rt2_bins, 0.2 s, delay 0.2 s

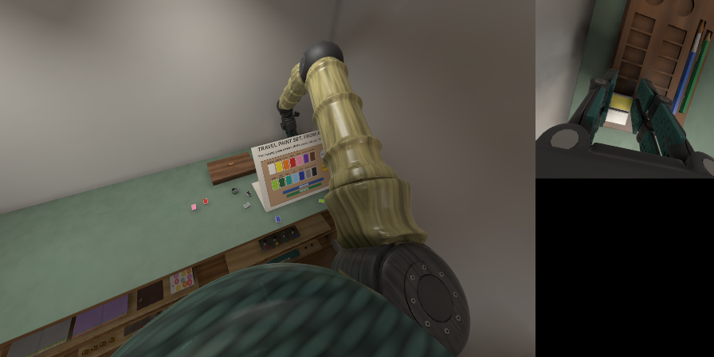R 838 -708 51, -5 -30 -95, -99 17 0, 29. Base. Head -33 48. Camera 117 -45 726, 56 -37 -74, -55 -83 0

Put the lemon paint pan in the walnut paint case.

0 128 128 125 128 128 128 204 128 128 128 128 128
